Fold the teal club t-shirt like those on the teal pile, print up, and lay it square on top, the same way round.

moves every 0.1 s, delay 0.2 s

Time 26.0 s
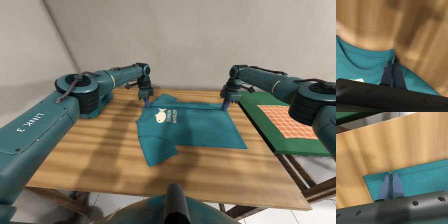C539 R578597381500600501493501400006e585534306 L468598388500600500507500600005e440534318 E503539

R499485502504500500500 L499485502504500500500
R499485501505500500500 L499486501505500500500
R498485503505500500500 L498484503505499499500
R498482503506501500500 L497482503506500499500
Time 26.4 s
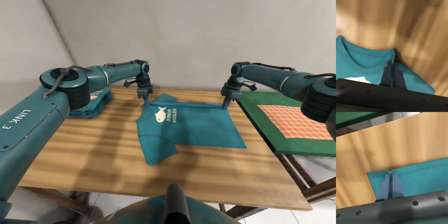C539 R578592382500600506494506400005e588530304 L467593388500600506507494600005e435530317 E503539

R497480504507501499500 L497479504506500500500
R497477504508500499500 L496478504507500500500
R496476505509499500500e508484492 L496476505509500499500e485481493
R495474507511500500500 L495474507512500499495
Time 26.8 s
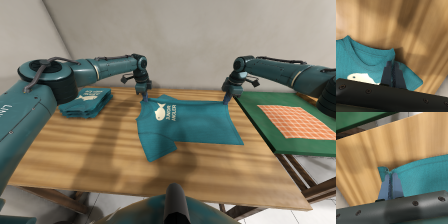C539 R577584383501599515493515401005e593525301 L466585389501599515507485599005e429524316 E503539

R494472509513500499500 L494471509514500499500
R494470512516500499500 L494470512515500499500
R493470515516500499500 L493470515516500499500
R492469517516500499500 L492470516516500499500
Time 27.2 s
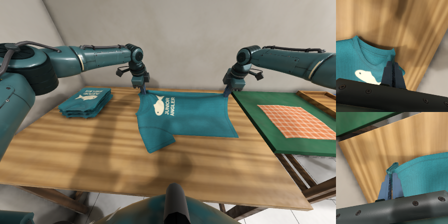C539 R575573386502595530493530405005e596518297 L464574392502595531507469595004e422516313 E503539

R491470517515500499500 L491470517515500499500
R492471517515500499500e499489497 L492471518514500499500e492489493
R492473518514500499500e496489499 L492473518514500499500
R492474518513500499500 L492474517513500499500
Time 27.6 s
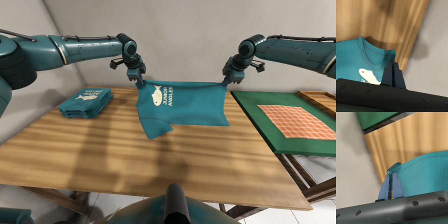C539 R571560392503586551494551414005e598514295 L461561399504586551506449586004e416512309 E503539

R492477516511500499500 L491477516511500499500
R494478515510500499500 L492478515510499499500
R494480514509500500500 L493480514509499500500
R494483512508500500500 L494482512508500500500
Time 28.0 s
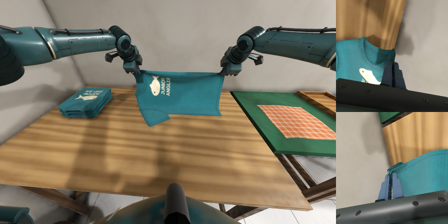C539 R568550399505575566495566425005e596511295 L458550406505575566505434575004e414509307 E503539

R494484511508500499500 L495484511508500500500
R495486510507500499500 L495486510507500499500
R497491506 L497491506
hold
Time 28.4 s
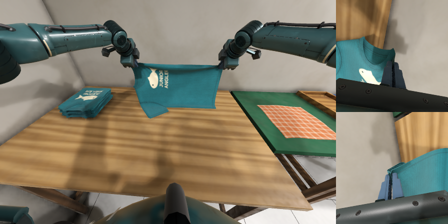C539 R565542405505567574495574433005e594509295 L455543411505567574505426567004e413508306 E503539

hold
L500500500
hold
hold
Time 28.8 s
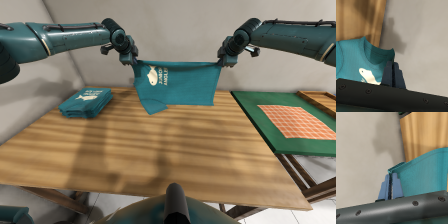C539 R565540406505565576496576436005e593509296 L454540413506564576504424564004e413508306 E503539

hold
R501500500
hold
hold
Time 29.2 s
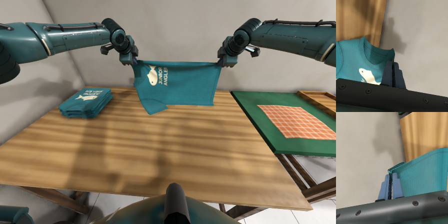C539 R565540406505565576496576436005e593509296 L454540413506564576504424564004e413508306 E503539

hold
hold
hold
hold
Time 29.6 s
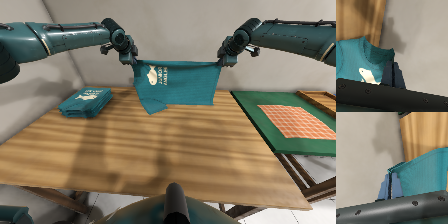C539 R565540406505565576496576436005e593509296 L454540413506565576504424564004e413508306 E503539

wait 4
R500497500e499494499 L500497500e501494499
R500491500e499488499 L500491500e501488499
R500483500e500483500 L500483500e501482500
R500478500e500479500 L500478500e500479500
R501474500e500477500 L500474500e501477500
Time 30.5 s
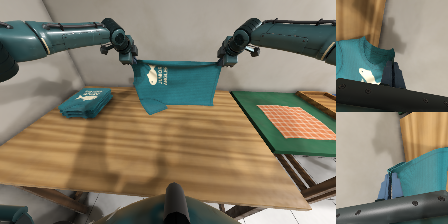C539 R565540406505565576496576435005e593508296 L454540413506564576504424564004e413507306 E503539

R500474500e500477500 L500474500e501478500
R500475500e500478500 L500475500e500478500
R500478500e500478500 L500479500e500478500
R500478500e500478500 L500479500e500478500
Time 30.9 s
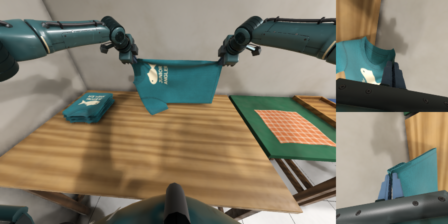C539 R565538406505565576496576436005e593508296 L454539413506564576504424564004e413507306 E503539

R500478500e500479500 L500479500e500479500
R500478500e500479500 L500478500e500479500
R500479500e500479500 L500478500e500479500
R500480500e500479500 L500479500e500479500
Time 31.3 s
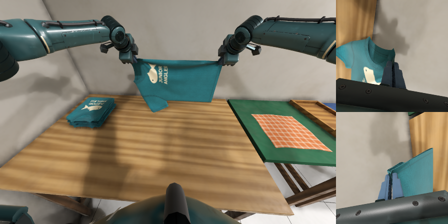C539 R565538406505565576496576436005e593508296 L454539413506565576504424564004e414507306 E503539

R500481500e501479500 L499481500e499479500
R500479500e501479500 L499480500e499479500
R500478500e500478500 L500478500e500478500
R501478500e500478500 L500478500e500479500
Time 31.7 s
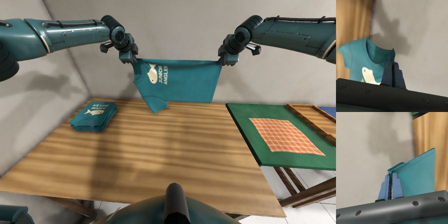C539 R565538406505565576496576436005e593508296 L454539413506564576504424564004e414507306 E503539

R500482500e501479500 L500482500e499479500
R500488500e501484500 L499489500e499483500
L500495500e499492500
hold
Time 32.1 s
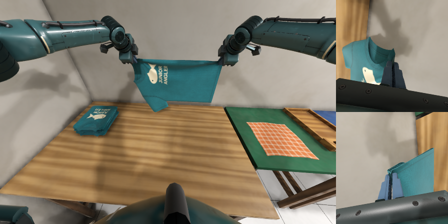C539 R565539406505565576496576436005e593508296 L454539413506565576504424564004e413507306 E503539

hold
hold
hold
L500499500
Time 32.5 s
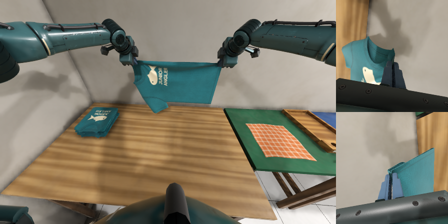C539 R565540406505565576496576435005e593509296 L454541413506565576504424564004e413508306 E503539

hold
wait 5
R500502500 L500503500
R500505500 L500505500
R501507500 L499507500
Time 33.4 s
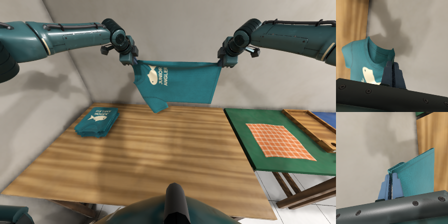C539 R565540406505565576496576436005e593509296 L454541413506565576504424564004e413508306 E503539

R501508499 L500507499
R500508499 L500508499
R500508499 L500508499
R500508498 L499508498
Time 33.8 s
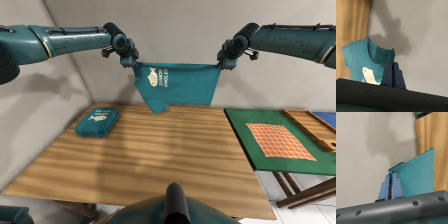C539 R565543406505565576496576436005e594510296 L454544413506564576504424564004e413508306 E503539

R500509498 L499509498
R499509497 L499509497
R500509496 L500510496
R500510491 L500510491
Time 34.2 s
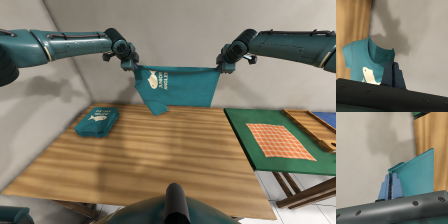C539 R565547405505565576496576436005e595511296 L454547412506564576504424564004e411510306 E503539

R499511485 L499511486
R498511479 L498510480e486494490
R498512475 L498512475
R499514472e516497486 L498514472
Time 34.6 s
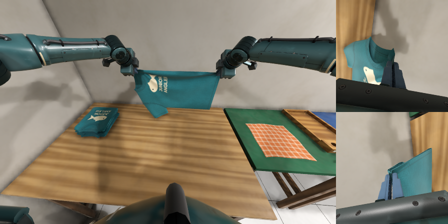C539 R564551402505564576496576436005e598511294 L454551408506564576504423564004e408510305 E503539

R498516472 L498517472
R498519472499500500500 L498519472
R498523472 L498522472499500501500
R498525470499500500500 L498525471498500501500
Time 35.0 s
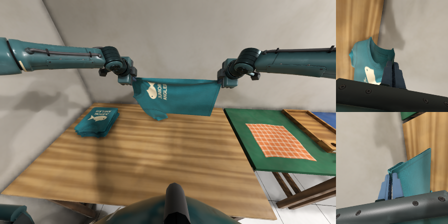C539 R564558389505564576496577436005e605511288 L453559396506564576504423564004e401509300 E503539

R498528468498500500500 L497528469
R498530466e512509490 L497531467498500500500
R497532466498500500500e512509490 L497532466
R497534465e511512491 L497534465498500500500e484520493
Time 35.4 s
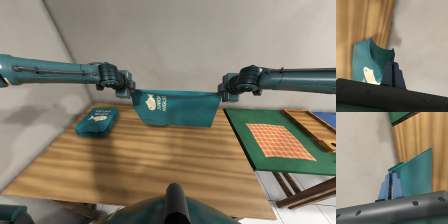C539 R563569376505566575496575434005e611514283 L452570383505566575505425566004e394512296 E503539

R498536464498500500500 L498536465e485524494
R498537464 L497537464499499500500
R498536464499500501500e512527492 L497537464499499500500
R497537464498500501500e512528492 L497537464498500500500
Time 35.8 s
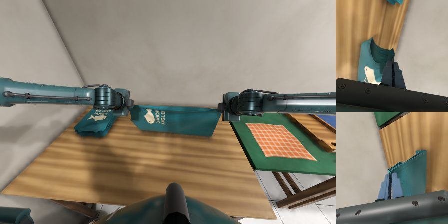C539 R562583361505567574496574433005e616519279 L451584368505567574505426567004e387519293 E503539

R498537464 L498538464e489527494
R497535465499500499500 L498536466498500501500e491529495
R497533466498500500500e505527494 L497534467
R498532468 L497532468499500500500
